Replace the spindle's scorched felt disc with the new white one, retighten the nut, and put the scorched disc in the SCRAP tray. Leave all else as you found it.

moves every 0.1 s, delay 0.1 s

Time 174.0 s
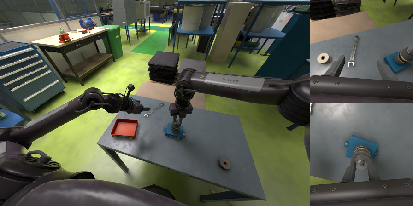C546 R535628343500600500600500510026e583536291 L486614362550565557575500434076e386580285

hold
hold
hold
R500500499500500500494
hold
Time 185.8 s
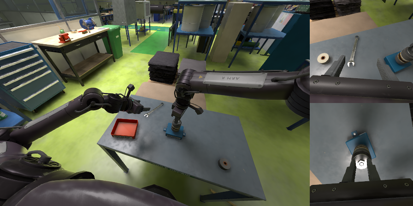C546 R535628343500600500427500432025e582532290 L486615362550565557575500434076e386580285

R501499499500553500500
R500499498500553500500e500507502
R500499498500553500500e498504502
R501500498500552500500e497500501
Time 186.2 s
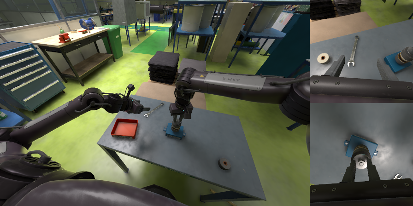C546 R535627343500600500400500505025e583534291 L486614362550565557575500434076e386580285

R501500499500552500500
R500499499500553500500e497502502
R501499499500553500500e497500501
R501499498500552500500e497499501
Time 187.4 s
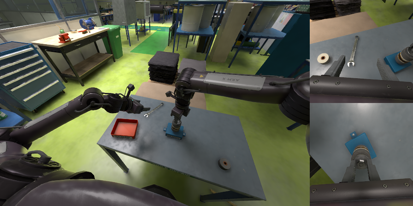C546 R535628343500600500578500563025e583535291 L486614362550565557575500434076e386580285

R501499499500549500485e497500501
R501499499500531500500
R501499498500511500500
R501500498
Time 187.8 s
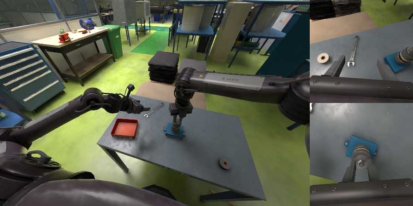C546 R535627343500600500599500510024e583535291 L486615362550565557575500434076e386580285

hold
hold
R500500499500500500494
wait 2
R500500499500478500500
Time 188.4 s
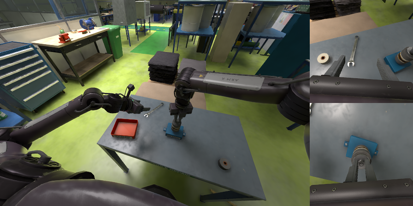C546 R535627344500600500600500510015e582535291 L486614362550565557575500434076e386580285

R500500499500456501500e494489499
R501500499500448501500
R501500499500447500500
R501500499501447500500e491487498
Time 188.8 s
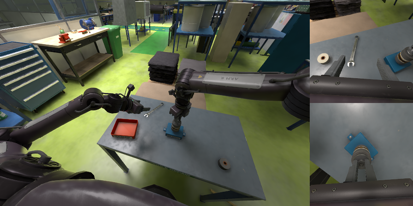C546 R535628344500600500575500567015e581531291 L486615362550565557575500434076e386580285

R501500499501447500500
R501500499500447500500
R501500499500448500500e488487498
R501500499500448500500
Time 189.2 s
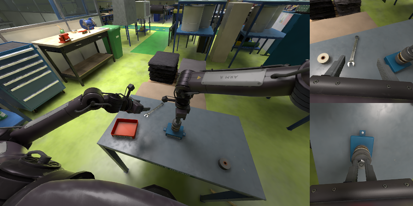C546 R535627344500600500494500600015e576523289 L486614362550565557575500434076e386580285

R501500499500447500500e493494499
R501500499501447500500e499501501
R501500499500448500500e500503501
R501500499500448500500e498502501
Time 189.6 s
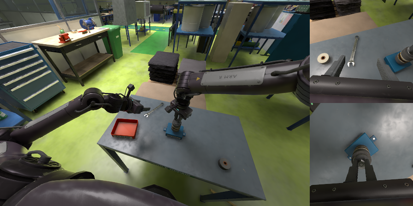C546 R535627343500600500424500565015e575521288 L486615362550565557575500434076e387580285

R501500499501447500500e499501501
R501500500500447500500e500502501
R501500500500448500500
R501500500500448500500e497499500
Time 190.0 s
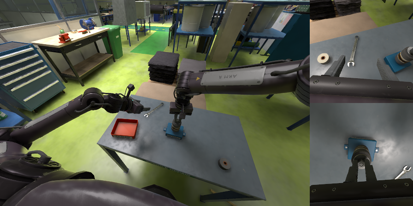C546 R535627343500600500400500490015e574520288 L486614362550565557575500434076e386580285

R500500500500447500500e501503501
R500500500500447501500e501504502
R500500500500448501500e499502501
R500500499500447500500e499502501
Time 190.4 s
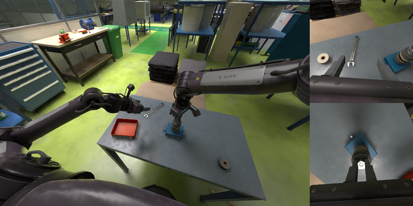C546 R535627344500600500438500421015e574521288 L486614362550565557575500434076e386580285

R500500499500447500500e500502501
R500500499500448501500e500502501
R500500499500447501500e499501501
R500500499500447500500e498501501
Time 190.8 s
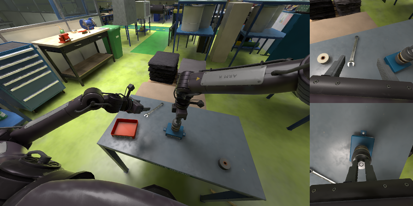C546 R535627343500600500514500401015e574520288 L486614362550565557575500434076e386580285

R500500499500451500510
R500500499500469500500
R500500499500489500500
R500500499500498500500
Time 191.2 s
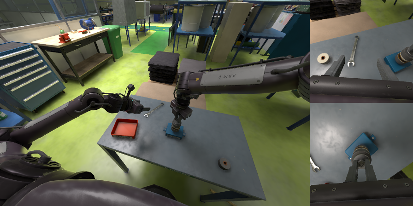C546 R535627344500600500558500418017e573519288 L486614362550565557575500434076e386580285

hold
hold
hold
hold
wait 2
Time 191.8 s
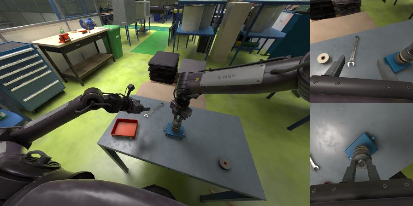C546 R535627343500600500558500419025e573519288 L486614362550565557575500434076e386580285

R501499499500522501500
R501499498500545501500
R501500498500552500500
R501500499500552500500
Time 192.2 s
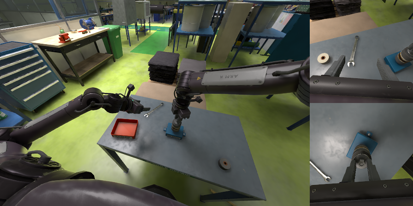C546 R535627343500600500509500400025e577523289 L486615362550565557575500434076e386580285

R501499499500553500500
R501499498500553500500
R500499498500552500500
R500499499500552500500
